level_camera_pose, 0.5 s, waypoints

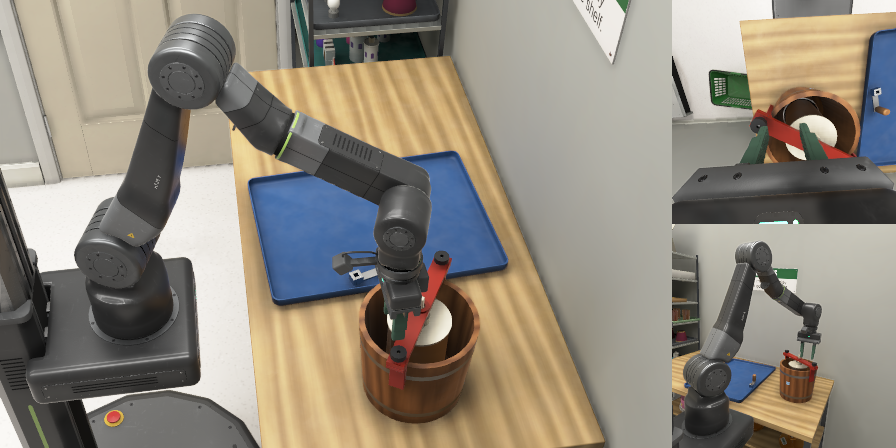R 102 1146 920, 0 100 0, -18 0 98, 44. Base. Camera 2204, 1 71 70, 100 -1 0
R526787480500600500482500598044 B500500500

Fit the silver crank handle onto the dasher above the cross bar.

R520792509500600500423500563047
